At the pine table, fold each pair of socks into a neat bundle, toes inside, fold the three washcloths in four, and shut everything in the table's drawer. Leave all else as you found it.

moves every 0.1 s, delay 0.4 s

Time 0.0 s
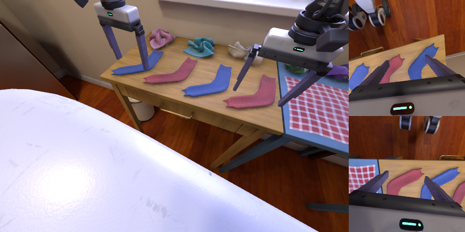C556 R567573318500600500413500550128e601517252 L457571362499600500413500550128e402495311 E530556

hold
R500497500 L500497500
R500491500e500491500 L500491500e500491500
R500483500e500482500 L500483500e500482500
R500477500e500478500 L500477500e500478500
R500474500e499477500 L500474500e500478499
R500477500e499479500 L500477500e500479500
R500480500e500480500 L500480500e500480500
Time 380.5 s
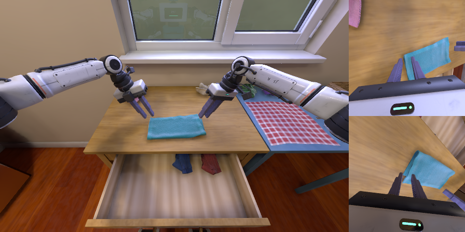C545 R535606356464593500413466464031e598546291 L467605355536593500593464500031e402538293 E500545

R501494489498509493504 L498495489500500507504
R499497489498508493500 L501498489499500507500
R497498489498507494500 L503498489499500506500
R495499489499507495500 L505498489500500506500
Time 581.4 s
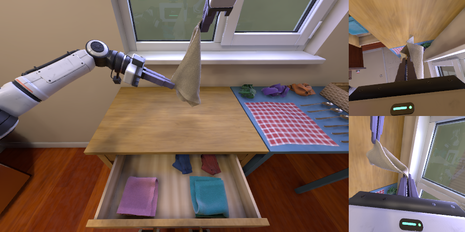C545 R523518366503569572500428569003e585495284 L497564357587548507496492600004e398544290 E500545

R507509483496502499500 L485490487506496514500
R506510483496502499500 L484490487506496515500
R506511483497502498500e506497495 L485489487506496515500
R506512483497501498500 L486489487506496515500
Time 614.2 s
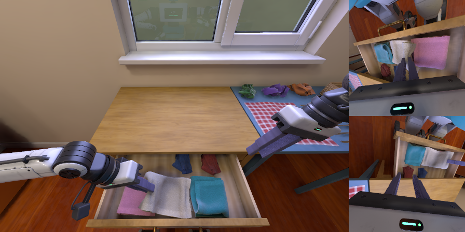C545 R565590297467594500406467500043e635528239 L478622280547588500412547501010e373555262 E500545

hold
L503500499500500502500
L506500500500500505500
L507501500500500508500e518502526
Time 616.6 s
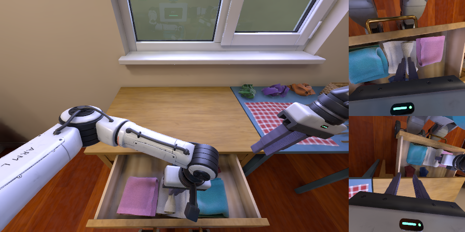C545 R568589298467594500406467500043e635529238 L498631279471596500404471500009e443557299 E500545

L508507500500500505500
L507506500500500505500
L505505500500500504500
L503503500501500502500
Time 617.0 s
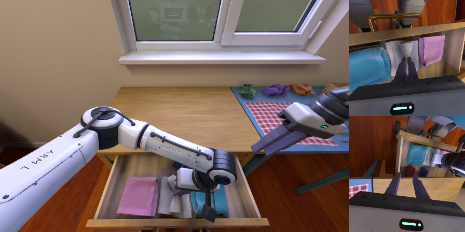C545 R568589298467594500406467500043e635529238 L501635279460591500409460500009e456557297 E500545

hold
hold
L499499500499500498516
L499497500499500496527
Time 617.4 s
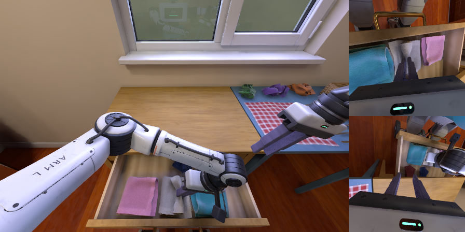C545 R568589298467594500406467500043e635529238 L504637279453589500411453500008e464559294 E500545

L500494500500501494500
L502491500500501493531
L504487500500500492500
L505484500500500491500
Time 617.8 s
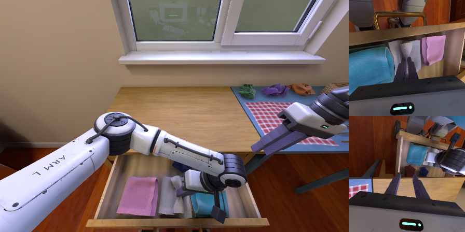C545 R568589298467594500406467500043e635529238 L504637279455589500411455500008e463559294 E500545

L503484500500500490500
L500485500500500489496
L497486500499500489500
L494487500499500489494
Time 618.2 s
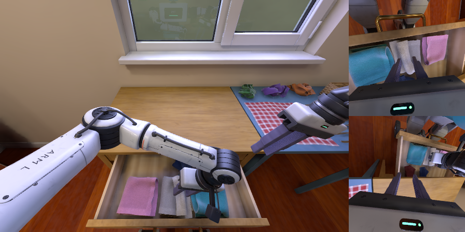C545 R568589298467594500406467500043e635529238 L505632279466594500406466501039e457557297 E500545

L491489500500500490500
L489489500500500490500
L487490500499500491500
L486492500499500492497
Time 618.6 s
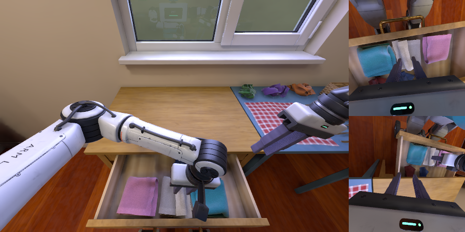C545 R568589298467594500406467500043e635529238 L505626279483598500402483501033e446554300 E500545

L487494500500500493500
L489496500500500494500
L493498500
hold
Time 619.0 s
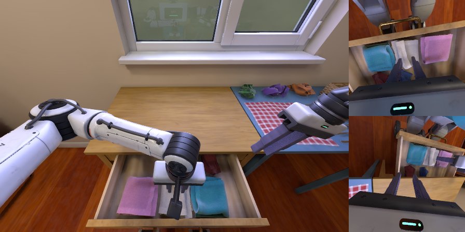C545 R568589298467594500406467500043e635529238 L499621280498600500400498501030e431553300 E500545

L500500500500500500500
hold
L500500500500500500493
L498504500500499499500
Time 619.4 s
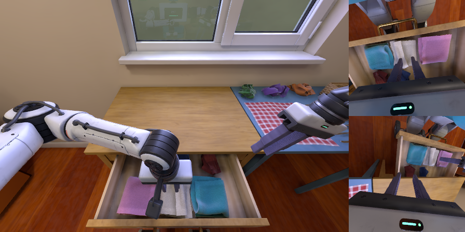C545 R568589298467594500406467500043e635529238 L496619280505600500400505501030e420553298 E500545

L495509499500499498485
L493512499500500497500e486503495
L493512500500500497481
L495513500500500497500
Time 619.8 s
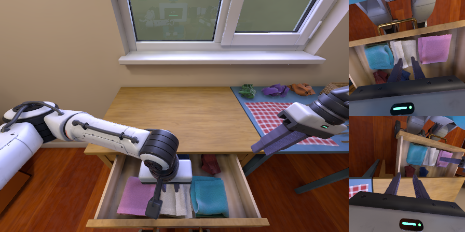C545 R568589298467594500406467500043e635529238 L496620280505600500400505501030e419553298 E500545

L496515499499500497493
L497516499500500497500
L499518500500500497500
L501520499
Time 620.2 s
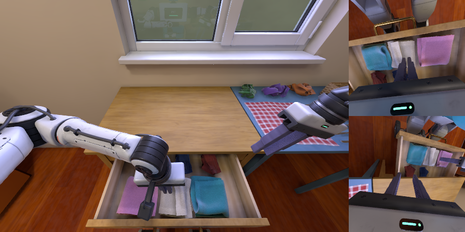C545 R568589298467594500406467500043e635529238 L493625280510600500400510500007e414554296 E500545

L502521499
L505517500
L510511500
L517505500
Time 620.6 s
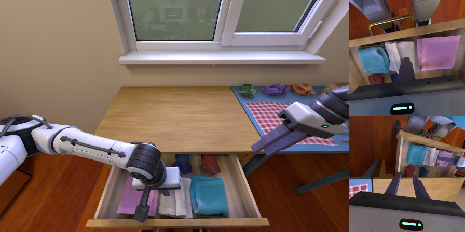C545 R568589298467594500406467500043e635529238 L492632279514599500401514500000e409559293 E500545

L522501499
L524497500
L523495500
L524495500e524499506
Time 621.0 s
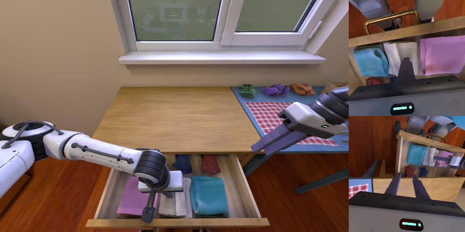C545 R568589298467594500406467500043e635529238 L495639279514599499401514500000e411563292 E500545

L526497500e526497506
L524495500e525498504
L520491500500500501500
L514485502501500502500
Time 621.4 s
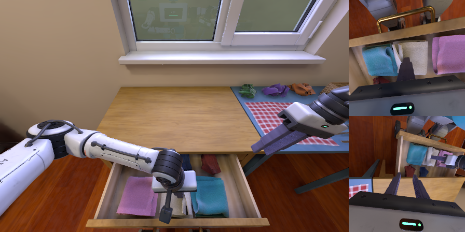C545 R568589298467594500406467500043e635529238 L506638279514599499401514500000e422565294 E500545

L510479502501500502500
L502477503500500502500
L496477504
L491477505
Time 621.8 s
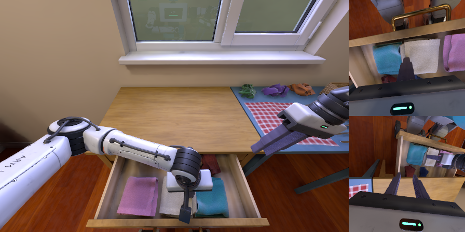C545 R568589298467594500406467500043e635529238 L515635279512599499401512500000e433565296 E500545

L487478506
L485478507
L483479506500500501500
L482480506
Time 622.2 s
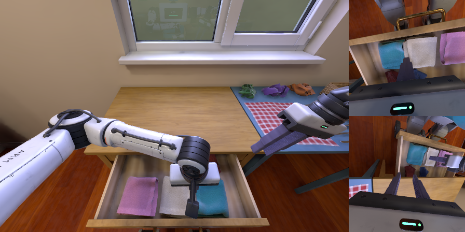C545 R568589298467594500406467500043e635529238 L516625280510599500401510500000e436560298 E500545

L481482507
L481484507
L482486505500500501510
L483488505500500501508
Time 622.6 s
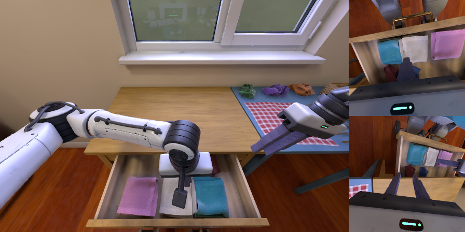C545 R568589298467594500406467500043e635529238 L509615283510600500400510500000e430555299 E500545

L483489505500500500511
L483490504500500499500
L483491504500500499515
L482491504e478493494
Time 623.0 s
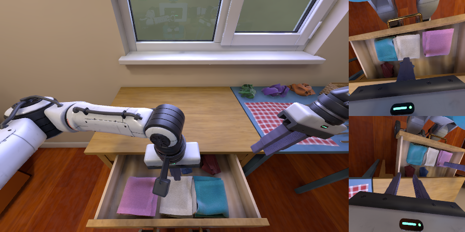C545 R568589298467594500406467500043e635529238 L501608286509600500400509500000e422550299 E500545

L482492504500500499514e480491493
L483493504e478496492
L483494503499500499504e481498491
L483495503
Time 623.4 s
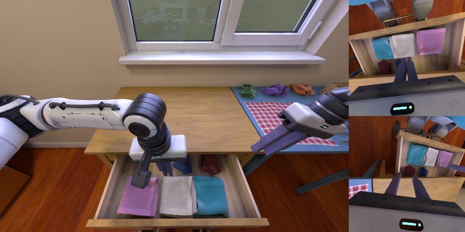C545 R568589298467594500406467500043e635529238 L493603288511599500401511500014e413548297 E500545

L484495503500500499503
L485495503
L486497502500500500503
L487498502500499500500
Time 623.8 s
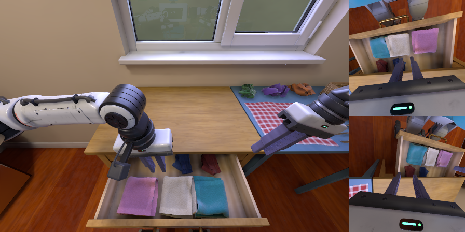C545 R568589298467594500406467500043e635529238 L485600289513599500401513500024e404546293 E500545

L488498502
L493499501
hold
L500500500
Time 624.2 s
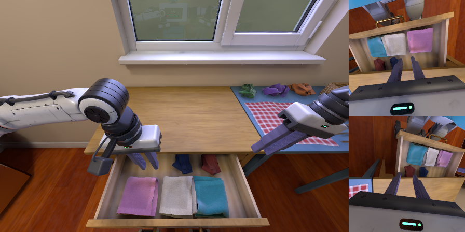C545 R568589298467594500406467500043e635529238 L478598290514599500401514500030e396545289 E500545

hold
L501500500
L505503497
L509507494500501501503
L512509492
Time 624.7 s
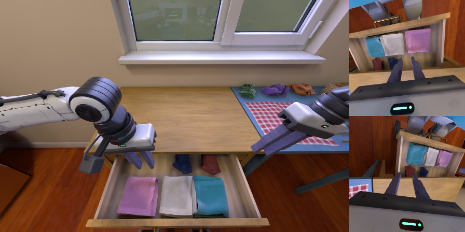C545 R568589298467594500406467500043e635529238 L476598291514599500401514500030e393544287 E500545

L514510491500500502505
L516512490500500502500
L516514490500500502500
L516515490500500502500
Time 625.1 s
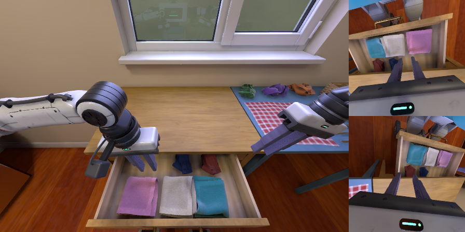C545 R568589298467594500406467500043e635529238 L479600289513599500401513500030e395545288 E500545

L516517489500500502505
L516518489500500502500
L516519490500500503500
L515520491500500503500
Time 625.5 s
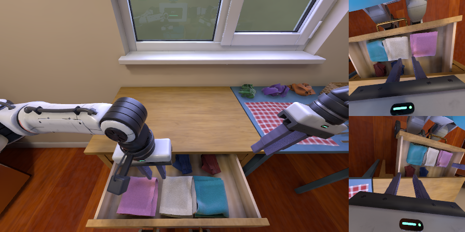C545 R568589298467594500406467500043e635529238 L486605285510600500400510500035e404548293 E500545

L514521491500501502503
L514521492500500502500
L515522492
L514523493500500501500
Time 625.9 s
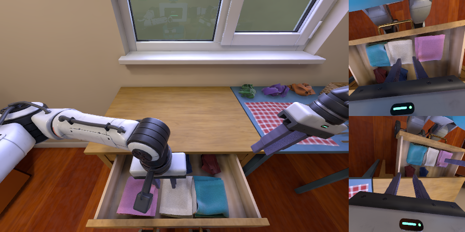C545 R568589298467594500406467500043e635529238 L493614280505600500400505500040e415552297 E500545

L511524493500501501500
L508523495500500501500e511510498
L505522497500500501503e507508498
L502520499e503508497
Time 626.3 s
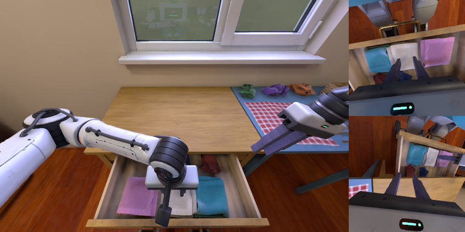C545 R568589298467594500406467500043e635529238 L499624276502600500400502500043e425558298 E500545

L500519500e499508497
L500517500
L500514500
L500508500
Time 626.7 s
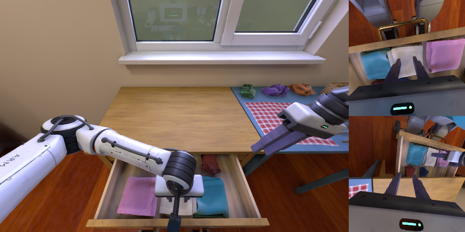C545 R568589298467594500406467500043e635529238 L502634275500600499400500501043e430563297 E500545

L500503501501500500497
hold
hold
L500500500500500500509
